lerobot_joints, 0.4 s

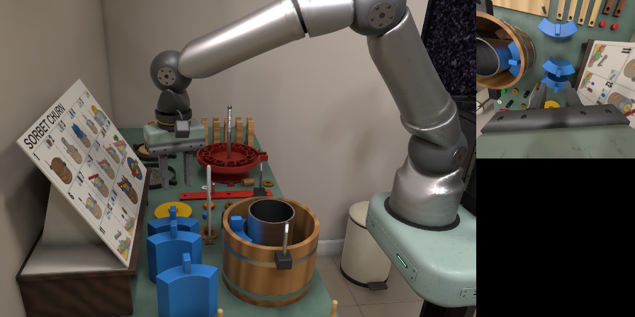R joints -21 35 -31 87 19 64 61, 604 0 247, -1 0 -100, 97 26 -1, 36. Torso joints 534. Base. Camera 596 734 632, -14 -90 -41, -99 14 3
{"j1.pos": -21.1, "j2.pos": 34.8, "j3.pos": -31.1, "j4.pos": 86.8, "j5.pos": 19.3, "j6.pos": 64.3, "j7.pos": 61.1, "grip.pos": 33, "t1.pos": 533.6, "forward.pos": 0.0, "left.pos": 0.0, "turn_left.pos": 0.0}

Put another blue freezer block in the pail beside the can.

{"j1.pos": -21.8, "j2.pos": 39.8, "j3.pos": -32.7, "j4.pos": 87.9, "j5.pos": 23.9, "j6.pos": 59.4, "j7.pos": 73.8, "grip.pos": 33, "t1.pos": 533.6, "forward.pos": 0.1, "left.pos": 0.2, "turn_left.pos": 0.0}
